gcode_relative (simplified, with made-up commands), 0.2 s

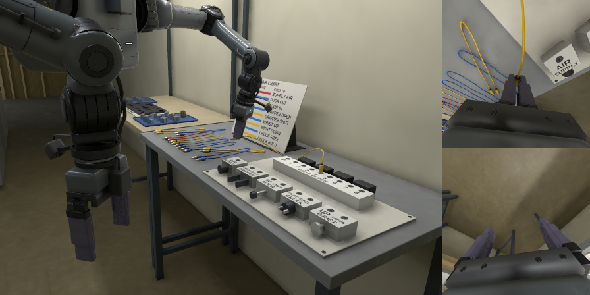R 261 -383 157, 0 0 -100, 0 100 0, 94. L 331 426 115, -19 4 -98, -19 -98 0, 11. Base. Camera 549 -805 456, -21 93 -30, 97 23 1

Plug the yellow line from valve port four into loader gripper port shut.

T2 G91 G1 X6.9 Y-12.6 Z14.4 A-1.2 B-7.3 C2.4 S0.0
